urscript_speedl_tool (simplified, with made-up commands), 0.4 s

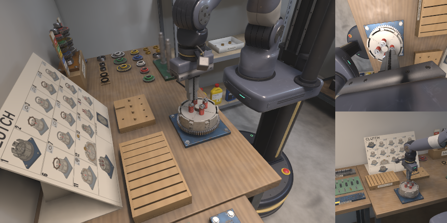R 45 334 486, 0 100 -1, -88 -1 -48, 4. Base. Camera 1344, -5 63 78, 100 8 0

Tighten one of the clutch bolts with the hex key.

speedl(in_tool([-0.001, 0.000, 0.010, 0.00, 0.00, -2.21]), a=5)
rq_move(254)
set_base([0.000, 0.000, 0.000])
